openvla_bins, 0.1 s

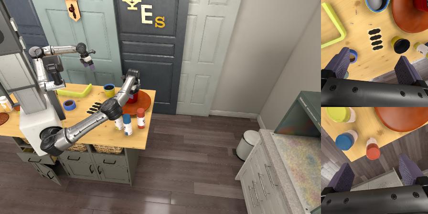R -201 -111 1430, -9 65 76, 37 -68 63, 94. L -626 -354 1661, 13 74 66, 75 37 -55, 94. Base. Camera 1250, 3 -74 -67

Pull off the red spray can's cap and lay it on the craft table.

128 128 128 128 128 128 255 126 131 134 125 130 125 255 128 128 128
